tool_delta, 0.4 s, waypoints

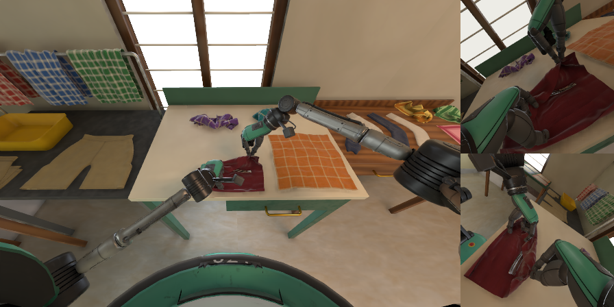R 79 461 385, 0 100 -8, -100 1 4, 0, tips 14 39 126, 16 52 126, 6 45 63, -11 43 56, -22 42 51. L -33 524 307, 18 98 11, 0 11 -99, 32, tips 15 -14 125, 15 -79 125, 6 -44 74, -10 -40 66, -21 -39 60. Base. Head 0 48. Camera 1393, 0 77 64, 100 0 0

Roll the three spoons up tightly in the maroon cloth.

R500500500500500500501t502520493i504482493m500500501r501500500l501499501 L500498501499500500508t500506500i500497500m500500500r500500499l500500499 B500500500
